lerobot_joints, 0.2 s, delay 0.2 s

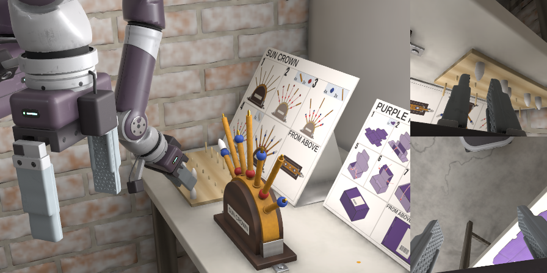R joints -17 20 19 126 0 16 17, 333 -104 1074, 0 0 -100, 0 100 0, 94. L joints 71 57 71 73 0 -61 0, 164 484 820, 21 60 -77, -94 34 0, 24. Torso joints 873. Base. Camera 653 -516 1317, -37 86 -34, 92 38 -5
{"right_j1.pos": -17.0, "right_j2.pos": 19.7, "right_j3.pos": 18.5, "right_j4.pos": 126.1, "right_j5.pos": 0.1, "right_j6.pos": 15.8, "right_j7.pos": 16.9, "right_grip.pos": 100, "left_j1.pos": 70.7, "left_j2.pos": 56.8, "left_j3.pos": 71.4, "left_j4.pos": 73.3, "left_j5.pos": -0.3, "left_j6.pos": -61.0, "left_j7.pos": -0.3, "left_grip.pos": 25, "t1.pos": 872.6, "forward.pos": 0.0, "left.pos": 0.0, "turn_left.pos": 0.0}

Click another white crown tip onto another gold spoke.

{"right_j1.pos": -17.0, "right_j2.pos": 19.7, "right_j3.pos": 18.5, "right_j4.pos": 126.0, "right_j5.pos": 0.1, "right_j6.pos": 15.8, "right_j7.pos": 16.9, "right_grip.pos": 100, "left_j1.pos": 70.5, "left_j2.pos": 61.6, "left_j3.pos": 68.8, "left_j4.pos": 68.4, "left_j5.pos": 0.1, "left_j6.pos": -58.8, "left_j7.pos": 0.2, "left_grip.pos": 25, "t1.pos": 872.6, "forward.pos": 0.1, "left.pos": 0.0, "turn_left.pos": 0.0}
